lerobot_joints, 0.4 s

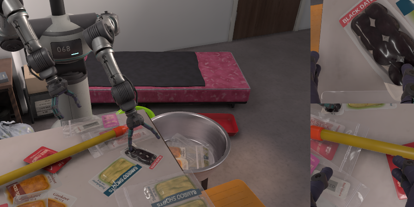R joints 145 -4 18 106 18 -9 54, 404 -46 683, 45 30 -84, 55 -83 0, 63, tips 0 -37 96, 8 36 97, -8 36 97. L joints 108 -23 -23 66 20 -18 88, 508 161 575, 50 22 -84, -3 -96 -27, 83, tips 0 49 97, 8 -49 97, -8 -49 97. Torso joints 18. Camera 1243 -89 1242, -77 30 -55, 36 93 1
{"right_j1.pos": 144.8, "right_j2.pos": -3.5, "right_j3.pos": 17.8, "right_j4.pos": 105.8, "right_j5.pos": 18.4, "right_j6.pos": -8.7, "right_j7.pos": 53.7, "right_grip.pos": 75, "right_thumb_x.pos": 0.0, "right_thumb_y.pos": -37.4, "right_thumb_z.pos": 95.8, "right_index_x.pos": 7.6, "right_index_y.pos": 36.5, "right_index_z.pos": 96.8, "right_middle_x.pos": -7.6, "right_middle_y.pos": 36.5, "right_middle_z.pos": 96.8, "left_j1.pos": 107.9, "left_j2.pos": -23.2, "left_j3.pos": -23.1, "left_j4.pos": 65.9, "left_j5.pos": 20.2, "left_j6.pos": -18.3, "left_j7.pos": 87.6, "left_grip.pos": 100, "left_thumb_x.pos": 0.0, "left_thumb_y.pos": 48.6, "left_thumb_z.pos": 96.8, "left_index_x.pos": 7.6, "left_index_y.pos": -49.4, "left_index_z.pos": 96.7, "left_middle_x.pos": -7.6, "left_middle_y.pos": -49.4, "left_middle_z.pos": 96.7, "t1.pos": 17.7}

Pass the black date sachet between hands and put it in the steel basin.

{"right_j1.pos": 144.9, "right_j2.pos": -3.5, "right_j3.pos": 17.8, "right_j4.pos": 105.7, "right_j5.pos": 18.4, "right_j6.pos": -8.8, "right_j7.pos": 53.7, "right_grip.pos": 75, "right_thumb_x.pos": 0.0, "right_thumb_y.pos": -37.5, "right_thumb_z.pos": 95.6, "right_index_x.pos": 7.6, "right_index_y.pos": 36.7, "right_index_z.pos": 96.4, "right_middle_x.pos": -7.6, "right_middle_y.pos": 36.7, "right_middle_z.pos": 96.4, "left_j1.pos": 109.0, "left_j2.pos": -23.5, "left_j3.pos": -21.6, "left_j4.pos": 68.4, "left_j5.pos": 18.2, "left_j6.pos": -16.8, "left_j7.pos": 89.0, "left_grip.pos": 100, "left_thumb_x.pos": 0.0, "left_thumb_y.pos": 53.1, "left_thumb_z.pos": 94.3, "left_index_x.pos": 7.6, "left_index_y.pos": -49.4, "left_index_z.pos": 96.7, "left_middle_x.pos": -7.6, "left_middle_y.pos": -49.4, "left_middle_z.pos": 96.7, "t1.pos": 17.3}
